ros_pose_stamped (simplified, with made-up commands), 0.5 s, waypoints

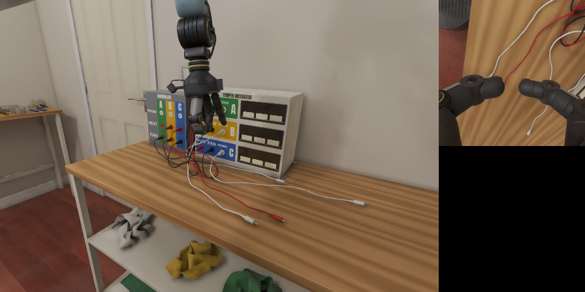R 556 40 1042, -3 -13 -99, 95 29 -7, 16, tips 0 -21 158, 30 125 157, 0 18 160, -30 125 157. Camera 39 -326 1222, 81 49 -33, 53 -85 3
pose: {position: {x: 0.5559, y: 0.0400, z: 1.0420}, orientation: {x: 0.593, y: 0.802, z: -0.064, w: 0.026}}
gripper: {position: 0.0162}
thumb: {thumb_x: 0.0000, thumb_y: -0.0211, thumb_z: 0.1581}
index: {index_x: 0.0303, index_y: 0.1252, index_z: 0.1566}
middle: {middle_x: 0.0000, middle_y: 0.0183, middle_z: 0.1603}
ring: {ring_x: -0.0303, ring_y: 0.1249, ring_z: 0.1568}

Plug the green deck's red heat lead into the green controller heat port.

pose: {position: {x: 0.5735, y: -0.1358, z: 0.9326}, orientation: {x: 0.766, y: 0.642, z: -0.031, w: 0.022}}
thumb: {thumb_x: 0.0000, thumb_y: -0.0215, thumb_z: 0.1583}
index: {index_x: 0.0303, index_y: 0.1258, index_z: 0.1560}
middle: {middle_x: 0.0000, middle_y: 0.0185, middle_z: 0.1604}
ring: {ring_x: -0.0303, ring_y: 0.1256, ring_z: 0.1561}
